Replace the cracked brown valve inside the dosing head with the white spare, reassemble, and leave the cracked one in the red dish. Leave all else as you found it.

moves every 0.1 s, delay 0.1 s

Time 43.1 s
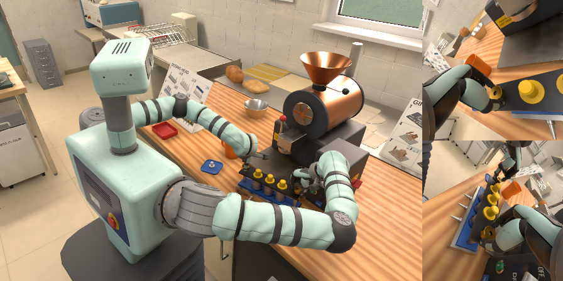C535 R580686438500600500441500581014t515522604i512559605m506537553e570634354 L536686472500600499494499400014t513479604i512442605m506463553e472624487

R497498500500506499500t499498500i500502500 L498498500501506500500t501501500i500498500
R498498499499527499500t500498500i500502500 L498498500500528500500t500502500i500497500
R499498499499547500500t500497500i500503500 L498499500499548500500t500503500i500497500
R498498500500553500500t500497500 L498498500500553500500t500503500
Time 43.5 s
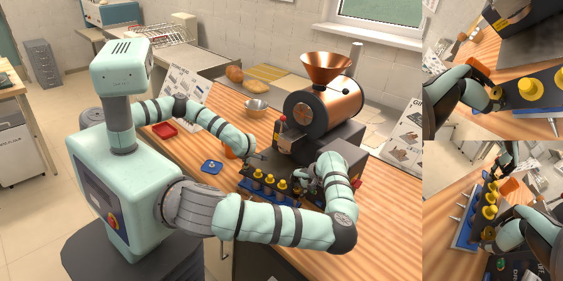C535 R580686438500600499456501590017t514519604i513561605m506536553e570633350 L536685472500600500477500403017t514481604i512439605m506463553e469625490

R497498500501552499500i500502500m500500501 L498498500500552499500m500501503
R497498500501551499500t499499500i500501500m500500504 L498499501500552499500t499502500m500501506
R498498501501551499500m500500505 L499499501500552499500m500501506
R499498501501552499500m500500505 L499498500499552499500m500500505
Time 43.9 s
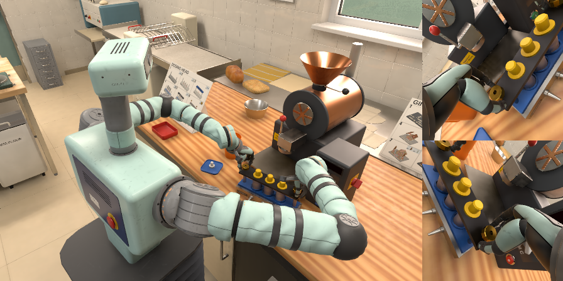C535 R579686438500600498534502594021t514516604i513563605m506536555e570627344 L535685472499600500414499449020t514483604i512437605m506464556e454631502

R500498501501553499500t499499500m500500505 L499498500499553500500m500500504
R499498501500553499500 L499498501499553500500
R499497501499553499500 L499498501499553499500
R499497501499548498500t499503500i499497500m500501501 L500497501498548498500t500497500i500504500
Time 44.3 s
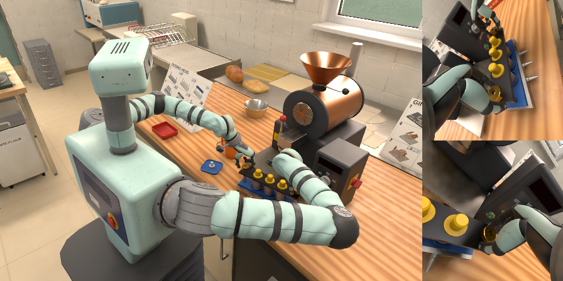C535 R580686438498600500591501541021t513516604i513563605m506536561e570630355 L535686472498600501403498526021t513484604i512437605m506464562e447631507

R498497500499529498500t500508500i500491500 L500497500498529498500t500491500i500509500
Rt500502500i500497500 Lt500498500i501502500
Rt501506499i501494498m500500499 Lt500494499i501507499m500500499
Rt501512498i501489497m500500497 Lt501489497i502513496m500500497
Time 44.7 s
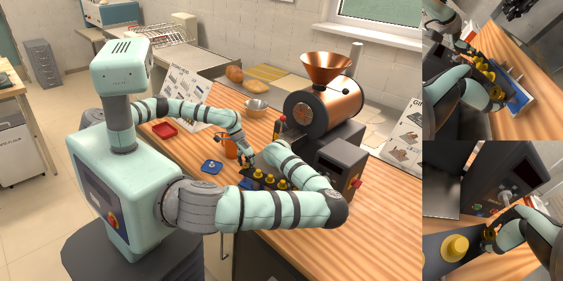C535 R580686439499600500600501497016t513519604i513559606m506537562e570630366 L536685472500600500425500566015t513480604i512440606m506464562e449634505

Rt501517496i502483495 Lt501485496i502516495
R499498500500495499500m500500497 L498499500500495500500t501491498i501510498m500500497
R499498500500476500500t501517495i502483495m500500497 L498498500500476501500t501496499i501505499m500500497
R498498500500458500500 L498498500500458501500t501494499i501506499
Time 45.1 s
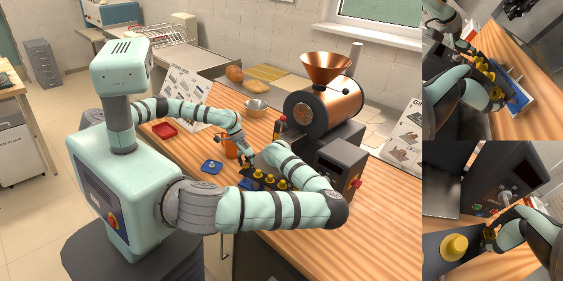C535 R580686438500600500600500500014t513521604i513557605m506537559e570631365 L536685472500600500423500564013t513479604i513442605m506464559e449634505

R498498499500451500500m500500497 L498499499500451500500t501493499i501509498m500500497e498489503
R499498499500449500500 L498498499500449499500t501491498i501511497
R499499500501448500500 L498498500501448499500t502490497i501513496m500500497
R498499500501448501500m500500498 L498499500501449499500t503488497i502515496
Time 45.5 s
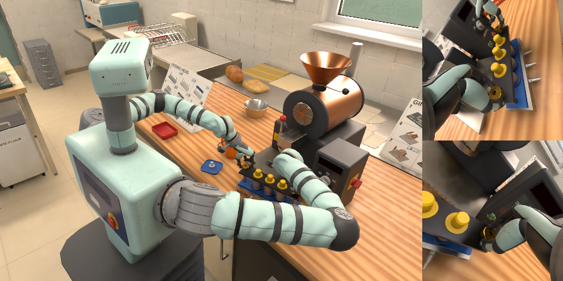C535 R580686438500600498577501564013t514522604i513558605m506537556e570630350 L536685472499600499400499499013t512478604i513441605m506464556e448629507

R498499499500449501500 L499498500501449499500i502516496m500499498
R499498500501449501500 L498498500501448500500
R500498500501449501500t500515496m500501499 L498498500501448500500t501487496i501515496
R499498500501446501500 L498498500501446500500m500499499
